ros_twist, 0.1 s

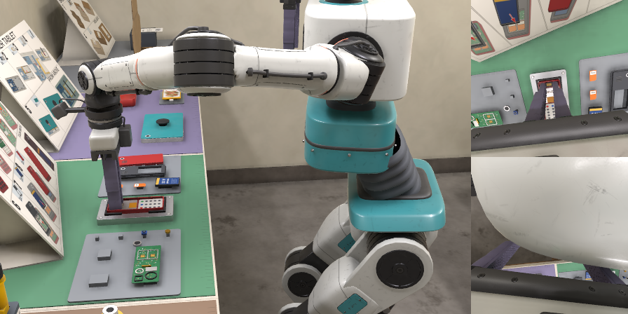R 185 -104 1059, 0 0 -100, 0 100 0, 128. L 501 284 833, -1 0 -100, 26 -97 -1, 15. Base. Camera 88 1206 1371, 16 -90 -41, -99 -17 -1

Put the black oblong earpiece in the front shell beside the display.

right_twist: {linear: {x: 0.000, y: 0.000, z: 0.000}, angular: {x: 0.00, y: 0.00, z: 0.00}}
right_gripper: {position: 0.128}
left_twist: {linear: {x: 0.000, y: 0.000, z: 0.000}, angular: {x: 0.00, y: 0.00, z: 0.00}}
left_gripper: {position: 0.030}
cmd_vel: {linear: {x: 0.000, y: 0.000}, angular: {z: 0.00}}
